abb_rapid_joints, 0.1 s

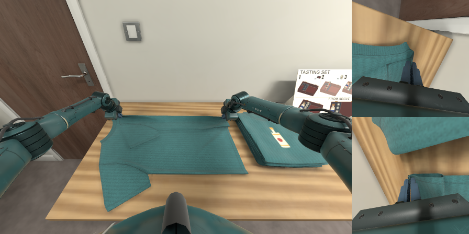R joints 77 29 -95 47 -103 48 -66, 702 -291 36, 48 0 -88, -88 0 -48, 5. L joints 71 32 -78 42 71 -51 104, 706 341 38, 49 0 -87, 87 1 49, 3. Torso joints 388. Base. Head 0 40. Camera 114 0 526, 77 0 -64, 0 -100 0
T_ROB_R: MoveAbsJ [77.2,29.3,-94.5,47.1,-102.8,48.0,-65.8], vmax, fine, tool0;
T_ROB_R: g_MoveTo 4.8;
T_ROB_L: MoveAbsJ [71.2,31.5,-78.1,42.4,71.3,-50.9,103.9], vmax, fine, tool0;
T_ROB_L: g_MoveTo 3.5;
Set_torso [388.1];
Set_base [0.0,0.0,0.0];
Set_head [0.1,40.1];

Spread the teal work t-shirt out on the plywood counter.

T_ROB_R: MoveAbsJ [76.3,27.3,-94.0,43.2,-102.0,47.1,-68.0], vmax, fine, tool0;
T_ROB_R: g_MoveTo 6.6;
T_ROB_L: MoveAbsJ [70.9,28.9,-77.5,37.4,72.1,-49.8,101.1], vmax, fine, tool0;
T_ROB_L: g_MoveTo 0.5;
